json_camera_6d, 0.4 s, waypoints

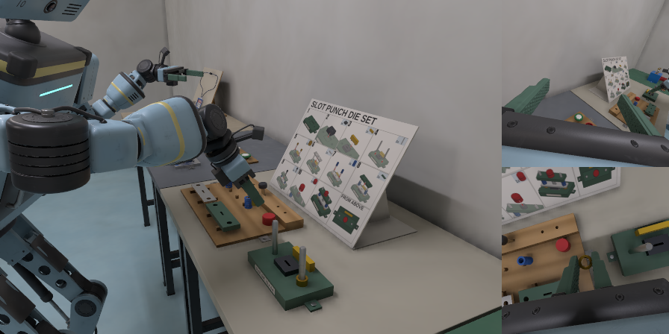R 11 69 842, 50 74 45, 34 31 -89, 21. L -225 -349 1433, 91 19 -37, -41 35 -84, 110. Camera 1260, -2 -94 -34
{"right": {"position": [0.011, 0.069, 0.842], "rotation": [0.796, -0.598, 0.092, 0.336, 0.310, -0.889], "gripper": 0.021}, "left": {"position": [-0.225, -0.349, 1.433], "rotation": [0.027, -0.919, -0.394, -0.411, 0.349, -0.842], "gripper": 0.110}}

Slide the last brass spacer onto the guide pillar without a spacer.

{"right": {"position": [0.047, 0.079, 0.752], "rotation": [0.829, -0.559, -0.014, 0.202, 0.323, -0.925], "gripper": 0.000}, "left": {"position": [-0.225, -0.348, 1.433], "rotation": [0.028, -0.919, -0.394, -0.411, 0.349, -0.842], "gripper": 0.110}}
